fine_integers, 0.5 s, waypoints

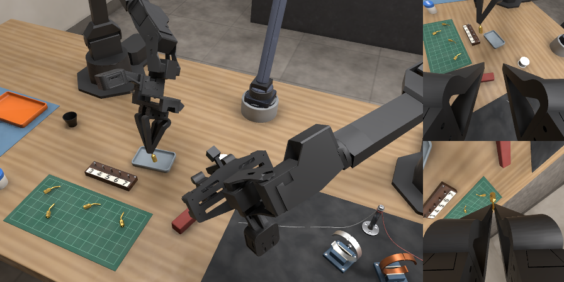R 375 -88 145, 59 15 -80, 39 81 44, 2. L 402 51 161, -37 -70 -61, -90 43 6, 26. Camera 766 260 651, -64 -34 -69, -47 88 0
37489,-8833,14515,7033,24456,4303,203,40195,5060,16083,12499,-19181,5411,2613

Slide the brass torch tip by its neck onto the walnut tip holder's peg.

37664,-17652,10704,6206,25680,362,0,40132,9579,17309,12522,-19137,5404,2613
